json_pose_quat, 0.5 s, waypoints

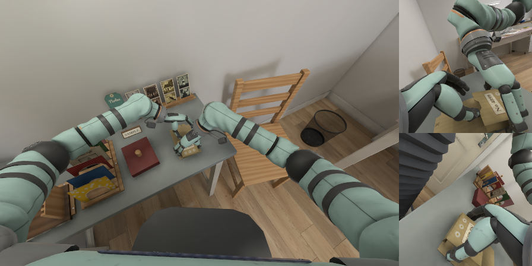R 401 58 12, 4 4 -100, -41 91 2, 70, tips 13 -2 104, 18 80 105, 4 81 105. L 456 68 41, -40 -38 -83, -52 84 -13, 40, tips 12 -13 105, 18 -66 106, 4 -65 106. Base. Head 2 52. Camera 109 4 583, 55 2 -84, 4 -100 0
{"right": {"position": [0.401, 0.058, 0.012], "rotation": [0.025, -0.209, 0.977, 0.016], "gripper": 0.070, "thumb": [0.013, -0.002, 0.104], "index": [0.018, 0.080, 0.105], "middle": [0.004, 0.081, 0.105]}, "left": {"position": [0.456, 0.068, 0.041], "rotation": [0.253, 0.243, -0.926, 0.138], "gripper": 0.040, "thumb": [0.012, -0.013, 0.105], "index": [0.018, -0.066, 0.106], "middle": [0.004, -0.065, 0.106]}, "base": [0.000, 0.000, 0.000], "head": [0.038, 0.908]}

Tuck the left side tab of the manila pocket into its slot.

{"right": {"position": [0.400, 0.057, 0.012], "rotation": [0.025, -0.210, 0.977, 0.014], "gripper": 0.067, "thumb": [0.013, 0.001, 0.105], "index": [0.017, 0.081, 0.105], "middle": [0.003, 0.080, 0.105]}, "left": {"position": [0.439, 0.055, 0.036], "rotation": [0.174, 0.236, -0.951, 0.096], "thumb": [0.013, -0.013, 0.105], "middle": [0.003, -0.065, 0.106]}, "head": [0.039, 0.905]}
